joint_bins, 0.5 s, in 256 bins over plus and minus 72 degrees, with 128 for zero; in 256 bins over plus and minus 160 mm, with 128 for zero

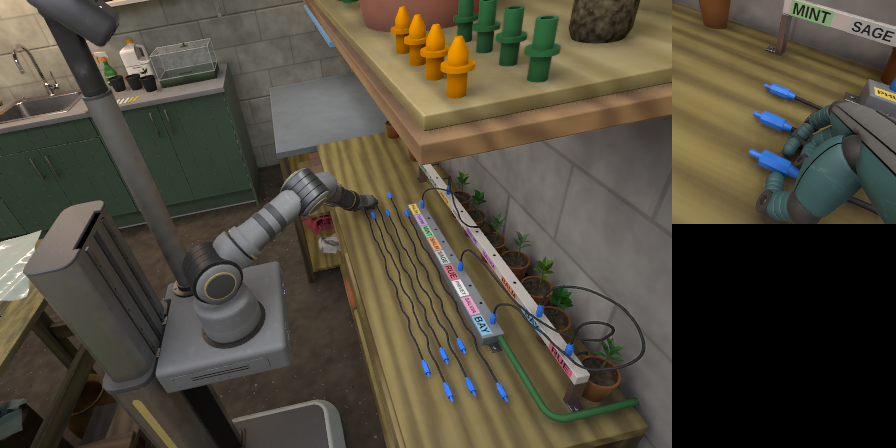R joints -23 68 40 80 60 -32 -36, 469 474 0, 0 53 -85, 100 -1 0, 11, tips 14 23 90, 15 56 91, 5 36 62. Torso joints 574. Base. Camera 288 -665 814, 5 80 -60, 98 -16 -13

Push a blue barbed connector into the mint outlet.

128 128 128 128 128 128 129 14 128 131 128 128 124 128 128 128 128 128 128 128 128
